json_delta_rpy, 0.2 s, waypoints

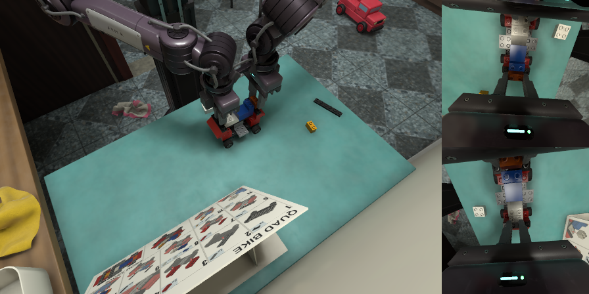R 319 -63 100, 0 0 -100, 100 -5 0, 14. L 328 51 106, 1 1 -100, -100 5 -1, 31. Base. Camera 651 -261 644, -41 24 -88, 54 84 -2

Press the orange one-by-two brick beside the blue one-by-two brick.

{"right": {"position": {"x": 0.7, "y": 0.6, "z": -0.2}, "rotation": {"roll": 0.0, "pitch": 0.1, "yaw": 0.0}}, "left": {"position": {"x": -0.6, "y": 4.0, "z": -7.9}, "rotation": {"roll": 0.4, "pitch": 0.1, "yaw": 0.1}, "grip": 0.19}, "base": {"forward": 0.2, "left": -0.1, "turn_left": 0.0}}
